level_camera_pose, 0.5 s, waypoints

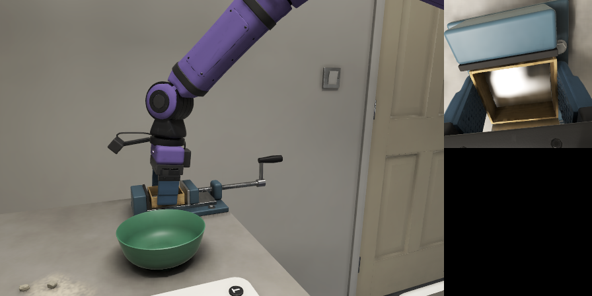R -122 225 617, -10 99 -4, -34 1 94, 69. Camera 1176, 0 21 98, 100 0 0
R470556404490599496466501594069

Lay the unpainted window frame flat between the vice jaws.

R470557404490599496466500594081
